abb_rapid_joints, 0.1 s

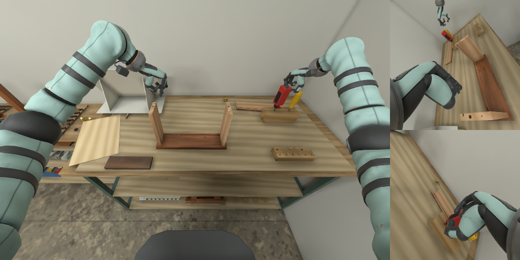R joints 68 50 -12 50 85 -96 14, 652 -415 274, 0 0 -100, 98 21 0, 10, tips 14 24 91, 14 55 92, 6 37 62. L joints 76 45 -35 78 120 -102 11, 561 132 310, -1 1 -100, -42 91 2, 0, tips 18 -37 68, 14 -40 105, 5 -36 62. Torso joints 293. Base. Head 0 42. Camera 111 3 583, 69 0 -72, 0 -100 0
T_ROB_R: MoveAbsJ [67.8,50.1,-12.0,50.1,85.1,-96.1,14.0], vmax, fine, tool0;
T_ROB_R: g_MoveTo 9.8;
T_ROB_R: Set_thumb [14.2,23.6,90.6];
T_ROB_R: Set_index [14.4,55.1,91.7];
T_ROB_R: Set_middle [5.5,36.8,62.1];
T_ROB_L: MoveAbsJ [76.3,44.9,-35.3,78.0,120.1,-102.2,11.2], vmax, fine, tool0;
T_ROB_L: g_MoveTo 0.0;
T_ROB_L: Set_thumb [17.6,-37.2,67.6];
T_ROB_L: Set_index [14.4,-40.1,104.6];
T_ROB_L: Set_middle [5.1,-36.3,62.2];
Set_torso [293.4];
Set_base [0.0,0.0,0.0];
Set_head [-0.1,42.0];

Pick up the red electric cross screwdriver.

T_ROB_R: MoveAbsJ [69.4,49.1,-12.3,46.1,84.1,-94.6,11.4], vmax, fine, tool0;
T_ROB_R: g_MoveTo 9.9;
T_ROB_R: Set_thumb [14.3,22.8,90.6];
T_ROB_R: Set_index [14.3,54.6,92.5];
T_ROB_R: Set_middle [5.5,36.8,62.2];
T_ROB_L: MoveAbsJ [76.9,43.6,-35.6,75.6,119.7,-102.3,10.2], vmax, fine, tool0;
T_ROB_L: Set_thumb [17.2,-36.8,67.7];
T_ROB_L: Set_index [14.2,-40.4,104.5];
T_ROB_L: Set_middle [5.2,-36.3,62.1];
Set_base [28.2,-16.5,0.0];
